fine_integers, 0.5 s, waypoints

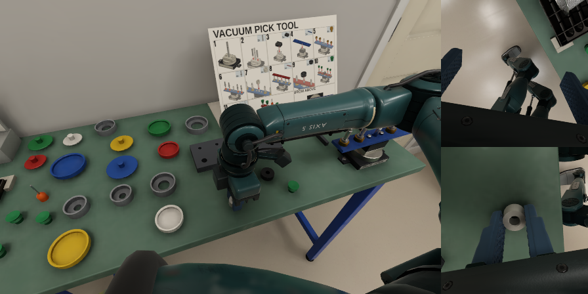R 343 -135 23, 0 1 -100, -100 -1 0, 23. L 252 479 217, 1 1 -100, 70 -71 0, 110. Base. Head -18 45. Camera 107 -25 450, 67 -22 -71, -31 -95 0
34312,-13500,2255,-22292,22089,92,2295,25206,47881,21700,-29047,-11909,-150,11000,0,0,0,-3145,7870

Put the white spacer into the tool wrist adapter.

34808,-18753,9462,-22285,22094,87,0,25202,47880,21702,-29048,-11908,-152,11000,-15,13,0,-3129,7870
